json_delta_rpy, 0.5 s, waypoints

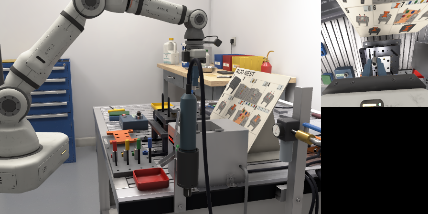R 636 243 1024, 0 0 -100, 34 -94 0, 15. Camera 627 -976 1190, -9 97 -21, 100 9 -1

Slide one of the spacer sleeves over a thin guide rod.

{"arm": {"position": {"x": 0.6, "y": -0.7, "z": -24.0}, "grip": 0.00}}
